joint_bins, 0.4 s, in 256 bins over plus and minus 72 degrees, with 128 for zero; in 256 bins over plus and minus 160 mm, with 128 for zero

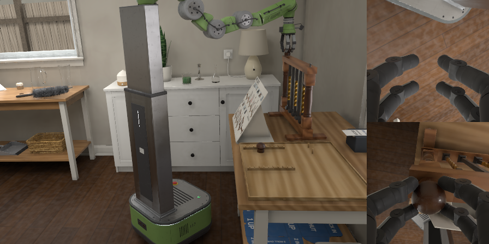R joints 22 49 42 18 127 139 -131, 637 -420 1167, 1 -1 -100, -56 -83 0, 22, tips 19 -18 146, 18 19 147, -18 22 147, -18 -19 147. L joints 49 -14 -2 58 144 68 143, 75 287 606, -36 -2 -93, -88 -33 34, 20, tips 18 18 146, 18 -18 146, -18 -18 146, -18 18 146. Torso joints 839. Base. Camera -1099 -1551 1402, 60 74 -31, 77 -64 -5

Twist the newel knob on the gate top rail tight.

128 131 113 144 119 140 203 0 128 147 118 128 102 111 128 103 111 128 154 112 128 128 128 128 128 128 128 41 128 128 128 128 128 128 128 128 128 128 128 128 128 128 128 128
